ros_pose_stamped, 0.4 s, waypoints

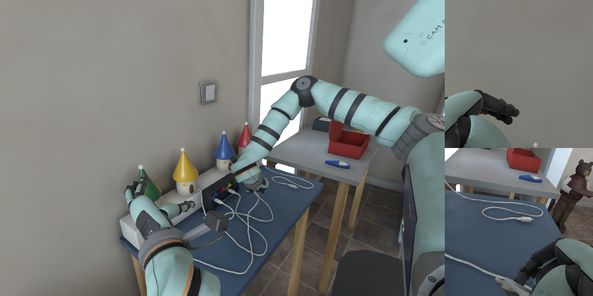R 501 -248 54, 43 -20 -88, -61 -79 -11, 2, tips 15 28 90, 16 47 91, 5 38 53. L 477 170 300, 44 -87 -22, -86 -33 -40, 81, tips 13 10 103, 18 -89 104, 3 -89 105. Base. Camera 191 399 533, 53 -76 -39, -83 -56 -3
right_pose: {position: {x: 0.5011, y: -0.2481, z: 0.0538}, orientation: {x: 0.914, y: -0.325, z: 0.244, w: 0.025}}
right_gripper: {position: 0.0020}
right_thumb: {thumb_x: 0.0149, thumb_y: 0.0276, thumb_z: 0.0896}
right_index: {index_x: 0.0162, index_y: 0.0467, index_z: 0.0912}
right_middle: {middle_x: 0.0055, middle_y: 0.0377, middle_z: 0.0526}
left_pose: {position: {x: 0.4775, y: 0.1702, z: 0.3005}, orientation: {x: 0.563, y: -0.542, z: 0.588, w: 0.208}}
left_gripper: {position: 0.0806}
left_thumb: {thumb_x: 0.0127, thumb_y: 0.0103, thumb_z: 0.1033}
left_index: {index_x: 0.0178, index_y: -0.0890, index_z: 0.1043}
left_middle: {middle_x: 0.0034, middle_y: -0.0895, middle_z: 0.1053}
base: {forward: 0.0000, left: 0.0000, turn_left: 0.000}

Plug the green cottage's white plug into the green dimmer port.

right_pose: {position: {x: 0.5417, y: -0.2653, z: 0.0346}, orientation: {x: 0.964, y: -0.079, z: 0.249, w: -0.051}}
right_gripper: {position: 0.0000}
right_thumb: {thumb_x: 0.0154, thumb_y: 0.0331, thumb_z: 0.0876}
right_index: {index_x: 0.0170, index_y: 0.0408, index_z: 0.0880}
right_middle: {middle_x: 0.0054, middle_y: 0.0377, middle_z: 0.0525}
left_pose: {position: {x: 0.4775, y: 0.1701, z: 0.3005}, orientation: {x: 0.564, y: -0.542, z: 0.588, w: 0.208}}
base: {forward: 0.0000, left: -0.0002, turn_left: 0.000}
